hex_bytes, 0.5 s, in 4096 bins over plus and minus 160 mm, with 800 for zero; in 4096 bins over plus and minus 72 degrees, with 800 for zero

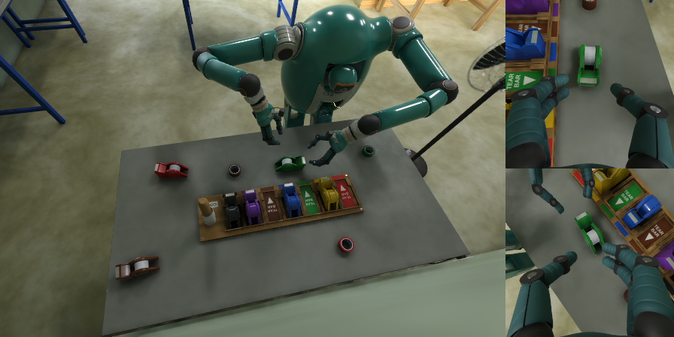R 115 708 554, 48 85 -21, -40 0 -92, 36, tips 0 -27 145, 12 26 146, -12 26 147. L 267 787 528, -68 73 -5, -8 -1 100, 61, tips 0 40 145, 12 -38 147, -12 -38 146. Base. Camera 879, 2 87 50, 100 -3 0

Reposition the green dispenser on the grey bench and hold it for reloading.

800800800800800800B708008008008008008008008008007807EDA357F780380C8DB8007CA80D800838800800838800800800800
